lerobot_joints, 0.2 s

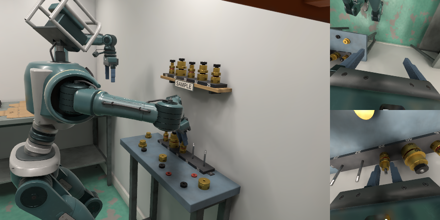R joints 83 40 -91 100 -114 75 -120, 535 -159 71, 35 2 -94, -7 100 0, 28. L joints -3 123 31 123 132 -92 44, 303 286 313, 0 0 -100, 0 100 0, 110. Torso joints 346. Base. Camera -48 -1029 494, 46 85 -25, 88 -47 6
{"right_j1.pos": 83.2, "right_j2.pos": 40.3, "right_j3.pos": -91.0, "right_j4.pos": 100.3, "right_j5.pos": -113.5, "right_j6.pos": 74.8, "right_j7.pos": -120.5, "right_grip.pos": 25, "left_j1.pos": -2.9, "left_j2.pos": 123.2, "left_j3.pos": 31.1, "left_j4.pos": 122.8, "left_j5.pos": 132.2, "left_j6.pos": -91.7, "left_j7.pos": 43.8, "left_grip.pos": 100, "t1.pos": 345.7, "forward.pos": 0.0, "left.pos": 0.0, "turn_left.pos": 0.0}

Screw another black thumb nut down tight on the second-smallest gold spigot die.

{"right_j1.pos": 83.3, "right_j2.pos": 40.6, "right_j3.pos": -91.0, "right_j4.pos": 101.0, "right_j5.pos": -113.5, "right_j6.pos": 74.9, "right_j7.pos": -120.1, "right_grip.pos": 31, "left_j1.pos": -2.8, "left_j2.pos": 123.3, "left_j3.pos": 31.1, "left_j4.pos": 122.8, "left_j5.pos": 132.2, "left_j6.pos": -91.7, "left_j7.pos": 43.8, "left_grip.pos": 100, "t1.pos": 345.7, "forward.pos": 0.0, "left.pos": 0.1, "turn_left.pos": 0.0}
